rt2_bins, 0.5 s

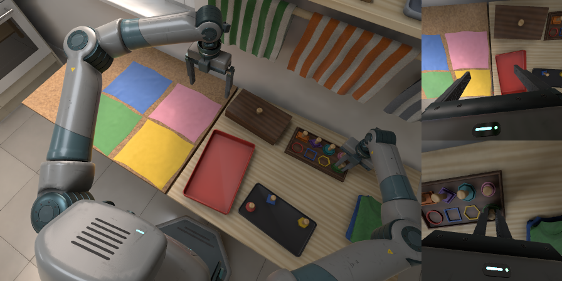R 705 -482 808, 1 0 -100, -36 -93 0, 21. L 633 117 1095, 0 0 -100, 0 -100 0, 128. Base. Camera 151 -128 1779, 39 19 -90, 44 -90 -1

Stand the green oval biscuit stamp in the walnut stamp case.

0 128 128 124 128 128 128 223 128 128 128 128 128 128 0 128 128 128
